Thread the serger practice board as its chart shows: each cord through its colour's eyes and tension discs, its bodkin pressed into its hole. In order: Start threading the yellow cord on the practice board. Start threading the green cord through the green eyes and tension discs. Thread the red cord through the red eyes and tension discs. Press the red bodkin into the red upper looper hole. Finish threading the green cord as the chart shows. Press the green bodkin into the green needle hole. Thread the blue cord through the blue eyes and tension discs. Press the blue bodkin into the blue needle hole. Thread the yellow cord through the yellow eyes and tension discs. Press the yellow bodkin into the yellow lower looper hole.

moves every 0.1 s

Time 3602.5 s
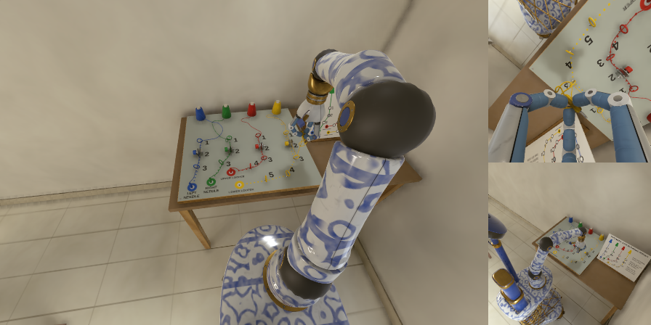C551 R557616369501600497460503591010t500488631i512506633m488506632e543538293 E494551

R505490496501498500500
R504492497501498500500
R502496498
hold
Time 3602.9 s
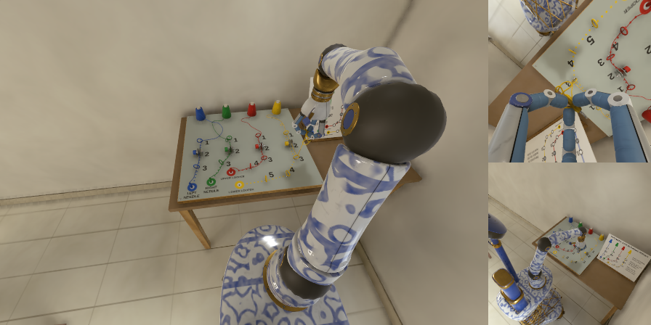C551 R558613368501600499457501590010t500488631i512506633m488506632e543537290 E494551

hold
hold
R500499500
hold
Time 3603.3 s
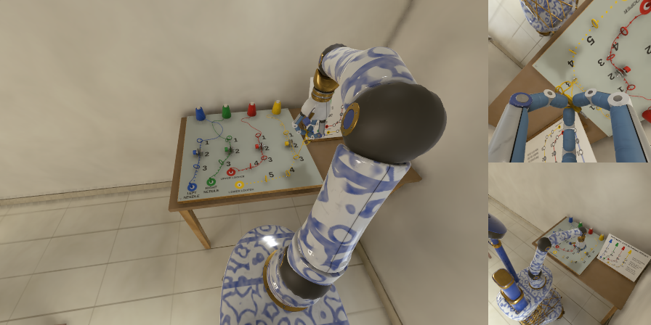C551 R558613368501600499457501590010t500488631i512506633m488506632e543537290 E494551

hold
hold
hold
hold
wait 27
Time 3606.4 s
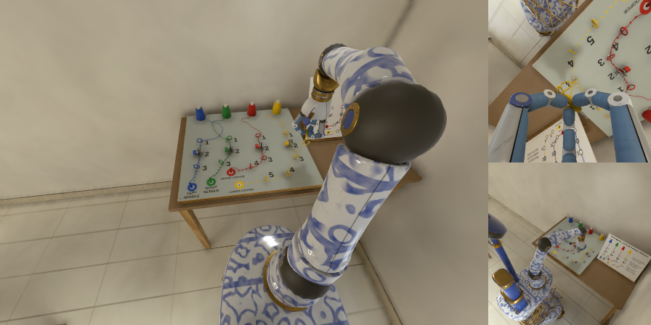C551 R558613368501600499457501590010t500488631i512506633m488506632e543537290 E494551

Rm502500499
hold
hold
hold
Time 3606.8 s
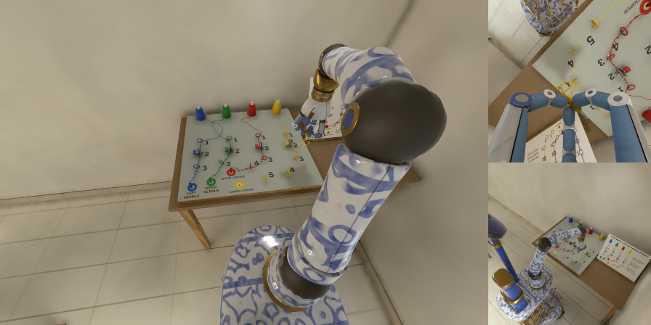C551 R558613368501600499457501590010t500488631i512506633m488506632e543537290 E494551

hold
hold
hold
hold
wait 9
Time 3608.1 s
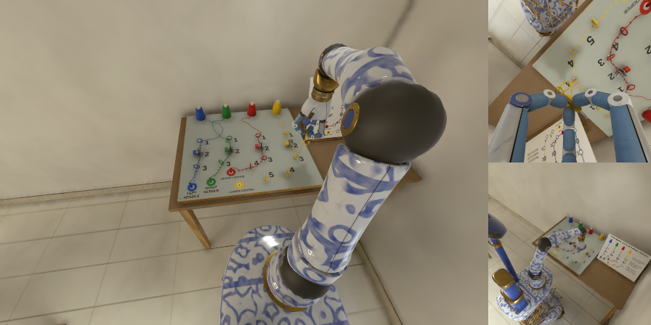C551 R558613368501600499457501590010t500488631i512506633m488506632e543537290 E494551

hold
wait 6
R502503498499500500500
R504507497498500499500
R505510496497500499500
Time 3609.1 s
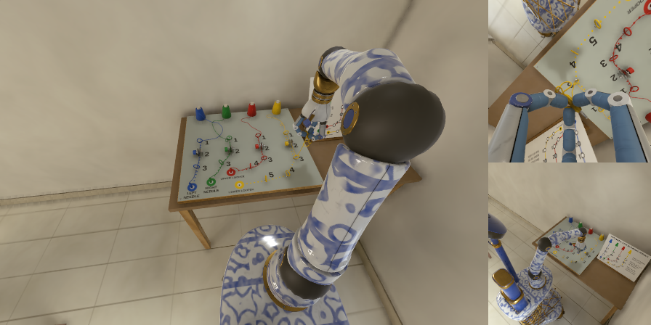C551 R559615367501600497457504590010t500488631i512506633m488506632e543537291 E494551

R505511495497500499500
R506512495496499498500
R507514495496499497500
R506515495496500497500
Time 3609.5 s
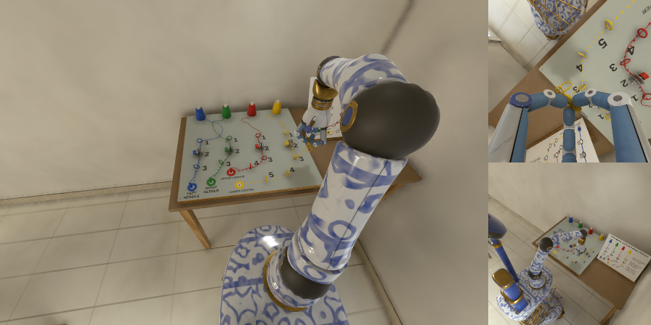C551 R562621365505600491457510590010t500488631i512506633m488506632e544538293 E494551

R506515494496500498500
R505515495495499498500
R504516496495499498500
R502517497496500497500
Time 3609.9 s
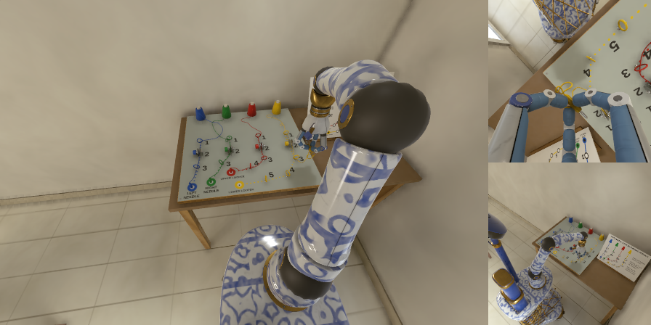C551 R564628362508598484456517588010t500488631i512506633m488506632e545540296 E494551

R502517498496500497500
R501517500495499498500
R500517501495500498500
R498517501495500497500
